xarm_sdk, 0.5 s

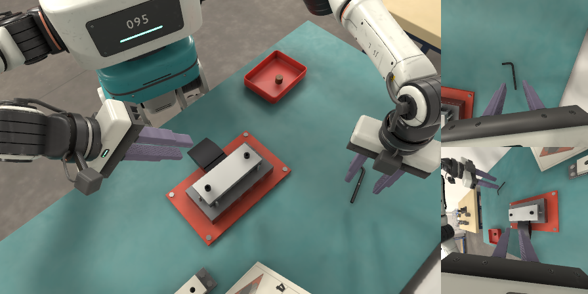R 448 -32 164, 0 70 -71, 0 -71 -70, 26. L 631 280 55, 0 0 -100, 81 58 0, 46. Base. Camera 750 -60 655, -47 17 -87, 43 90 -6
right.set_servo_cartesian([447.9, -32.3, 164.4, -135.2, -0.1, -0.1])
right.set_gripper_position(170)
left.set_servo_cartesian([631.5, 280.4, 54.6, 179.9, 0.2, 125.5])
left.set_gripper_position(303)
base.move(0.0, 0.0, 0.0)

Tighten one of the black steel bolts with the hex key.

right.set_servo_cartesian([447.9, -32.3, 164.4, -135.2, 0.0, -0.1])
left.set_servo_cartesian([634.2, 279.8, 31.2, 179.8, 0.2, 124.7])
left.set_gripper_position(170)
